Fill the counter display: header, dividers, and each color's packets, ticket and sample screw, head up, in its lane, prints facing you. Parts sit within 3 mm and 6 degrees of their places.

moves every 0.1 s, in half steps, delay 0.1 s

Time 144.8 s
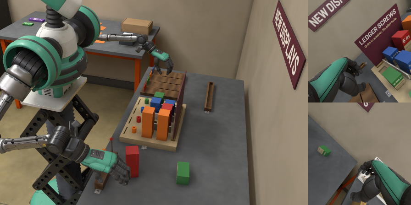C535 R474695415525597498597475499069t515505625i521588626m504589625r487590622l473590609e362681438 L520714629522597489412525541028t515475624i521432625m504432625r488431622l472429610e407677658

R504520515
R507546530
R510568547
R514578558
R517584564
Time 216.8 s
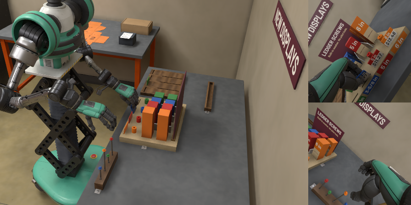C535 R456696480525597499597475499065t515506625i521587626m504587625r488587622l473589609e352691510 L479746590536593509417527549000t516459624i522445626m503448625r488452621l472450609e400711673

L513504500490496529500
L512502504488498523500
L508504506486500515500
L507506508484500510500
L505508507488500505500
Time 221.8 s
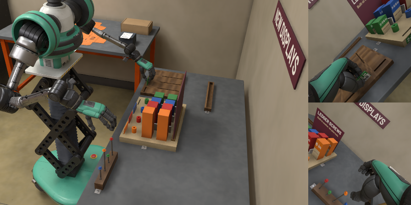C535 R456696480525597499597475499065t515506625i521587626m504587625r488587622l473589609e352691510 L498751673518598495412518543008t515465624i521442625m504441625r488441621l472441610e396684721

Lt500496500i500506500m500504500r500505500
Lt500501500i500501500m500504501r500505500
Li500500499m500504500
L499498502t501491497i500507497m501501499r500505500l500503500
L500482500t502476491i499514495m501503497
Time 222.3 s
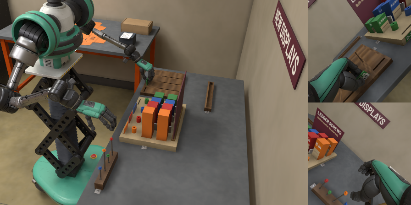C535 R456696480525597499597475499065t515506625i521587626m504587625r488587622l473589609e352691510 L498753673518598496412518543003t515464625i521445626m504447625r488449622l472447610e396684720

L502462496t504465484i498521492m501506496r500503500
L498444477t504465482i498523490m500508496r501505498
L495432455i497524489r501507497
L491440428
L487458409
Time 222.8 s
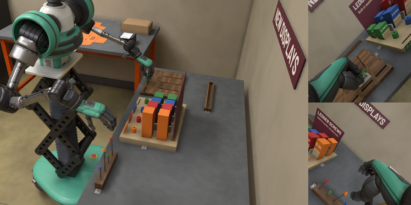C535 R456696480525597499597475499065t515506625i521587626m504587625r488587622l473589609e352691510 L497742668518598496412518543000t516459624i521445627m503448624r488451622l472450610e395683721

L485472399t503467482
L483478395
L478484395502502496500
L474490395504502491500
L469496395509502482500
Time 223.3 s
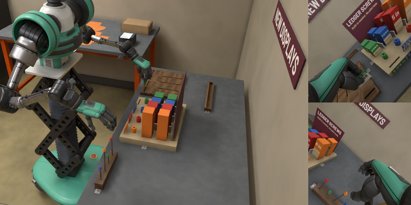C535 R456696480525597499597475499065t515506625i521587626m504587625r488587622l473589609e352691510 L493734642519598497412518543000t516459624i522446627m503448624r487452622l472450610e397696708

L467502395512502475500
L468518402516504472500
L471532414515504474500
L481542444510502480500
L490542475505502489500
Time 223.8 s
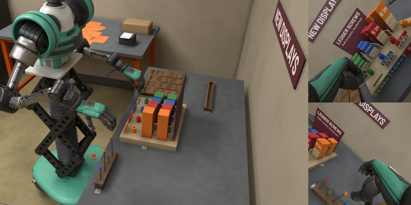C535 R456696480525597499597475499065t515506625i521587626m504587625r488587622l473589609e352691510 L486737616538592507418531548000t516459624i522446627m503448624r487452622l472450610e389707687

L496528496t502467482i497525488r502506497
hold
hold
L502500501
hold
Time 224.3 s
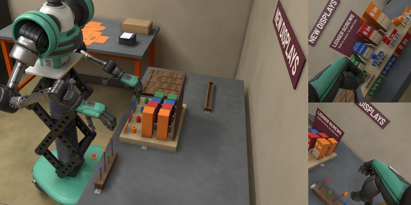C535 R456696480525597499597475499065t515506625i521587626m504587625r488587622l473589609e352691510 L484742613543590509420533549000t516459624i520445627m503449624r488453621l472450610e386707684

L503504504498500504500
L506506505496500507500
L506508505496500509500t501468483r500504497
L504510504
L501510503
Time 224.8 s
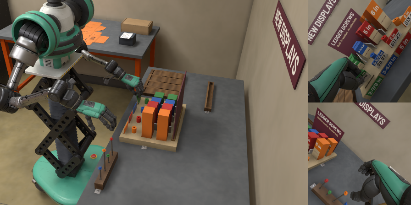C535 R456696480525597499597475499065t515506625i521587626m504587625r488587622l473589609e352691510 L485744613539592507418531549000t516459624i520445627m503449624r488453621l472450610e388707684

L496506498
L493506496
L492506494
L493508492501502503500
L499508493498500513500
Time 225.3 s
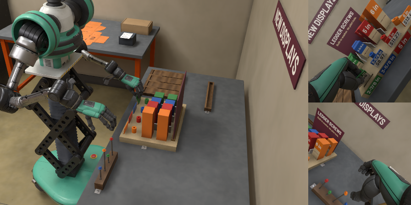C535 R456696480525597499597475499065t515506625i521587626m504587625r488587622l473589609e352691510 L485745613539592506418531548000t515459624i520445627m503449624r487453621l472450610e388707684

L509508495496496522500
L515504496493494528500
L513502500491496527500
L513502502490498524500
L511504505487500518500
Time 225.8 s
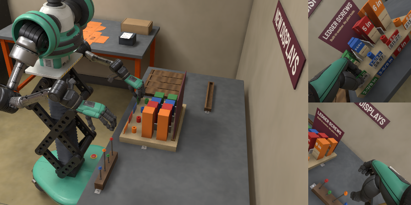C535 R456696480525597499597475499065t515506625i521587626m504587625r488587622l473589609e352691510 L486747612521598503413517545000t515459624i520445627m503449624r487452621l472450610e395709682

L509506509485500513500
L506508510486500506500
L504508506t500468483r501504499
L502510505
L503510504
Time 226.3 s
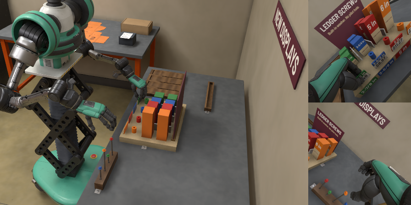C535 R456696480525597499597475499065t515506625i521587626m504587625r488587622l473589609e352691510 L487749613510599492411513544000t515459624i520446626m503449624r487452621l472450610e398708685

Lr501505498
hold
hold
L500504504501500494500t499477489i499518492m501505497r501504498
L498502504501500489500t499493497i500505498m500501499r500501500
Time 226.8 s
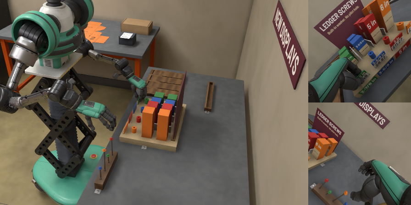C535 R456696480525597499597475499065t515506625i521587626m504587625r488587622l473589609e352691510 L487749613510599492411513544000t515460624i520446626m503449624r487452622l472450610e397708685

Lt500501500i501499500m500499500r500499500l500499500
Lt500501500i502498500m500499500r500498500l500498500
Lt500501500i501498500m500498500r500497500l500497500
Lt499502500i500498500m500497500r500497500l500497500
Lt499506500i500492500m500494500r500492500l500494500
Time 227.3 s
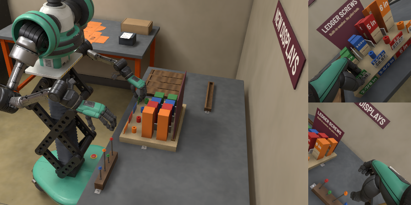C535 R456696480525597499597475499065t515506625i521587626m504587625r488587622l473589609e352691510 L487749613515599492412517544002t516462624i520443626m503447624r487450622l472448609e395708685

Lt499512500i500490499m500490501r500485500l500487500
Lt499508500i501493499m500491501l500489500
L498500499498500499500m500491501r501491500l500493500
Lm501491502l500495500
Lm501491502
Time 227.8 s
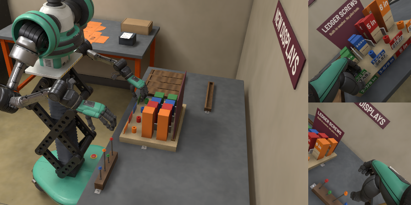C535 R456696480525597499597475499065t515506625i521587626m504587625r488587622l473589609e352691510 L487750614515599492412517544020t515472624i521434625m503440623r487435622l472435610e395708685

L504492497500500500500t500501500i500499500m501489503r500498500l500496500
L503476495m501488503r500499500
L501458489m501488503
L496440476m500497501
L490434457m499504499
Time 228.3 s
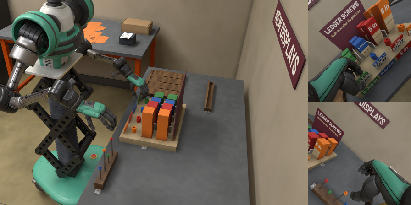C535 R456696480525597499597475499065t515506625i521587626m504587625r488587622l473589609e352691510 L487745613515598492412518543027t515473624i521433625m505428626r488433622l472431610e395708685

L483446431
L478462413m500504499e525512445
L479470403m500502500e550506458
L479476403e568500467
L479482403501500498500e575496466
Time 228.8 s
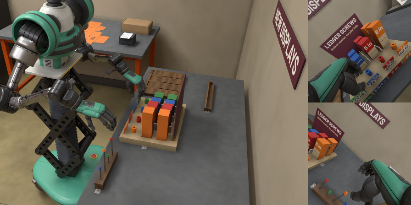C535 R456696480525597499597475499065t515506625i521587626m504587625r488587622l473589609e352691510 L482732594515598492412517544025t515473624i521433625m504433625r488433622l472431610e402710674

L479486403e579490459
L479488403501498498500e570486445
L480490401503498499500e541488426
L478496400e518490415
L477504402501500498500e526484424
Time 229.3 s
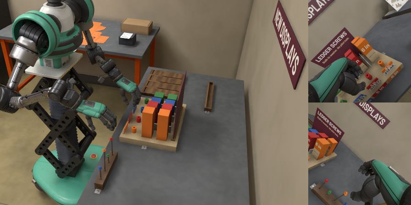C535 R456696480525597499597475499065t515506625i521587626m504587625r488587622l473589609e352691510 L476729568517598494411518543025t515473624i521433625m504433626r488433622l472431610e419708660

L480520410e547474441
L486534429e550470458
L494540462500500500500e538478481
L497536487e523488498
L498522499e512496504
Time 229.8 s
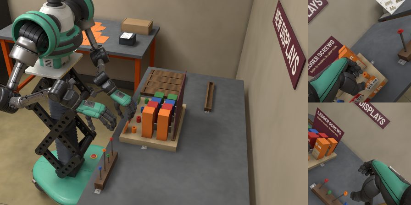C535 R456696480525597499597475499065t515506625i521587626m504587625r488587622l473589609e352691510 L472735547518598495412518543025t515473624i521433625m504433626r488433622l472431610e429702645

hold
hold
L502498501
hold
hold
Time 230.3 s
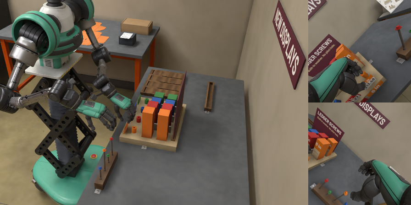C535 R456696480525597499597475499065t515506625i521587626m504587625r488587622l473589609e352691510 L472738547518598495412518543025t515473624i521433625m504433626r488433622l472431610e430701646

L500510500500502500500t500496500i500505500m500506500r500505500l500506500
L499522497e510496503
L499530497500502500500t500496500i500506500m500506500r500505500l501506500e518492504
L501530498t500496500i500506500m500506500r500506500l501506500e513492504
L502530501t500496500i500506500m500506500r500505500l500506500e512492504
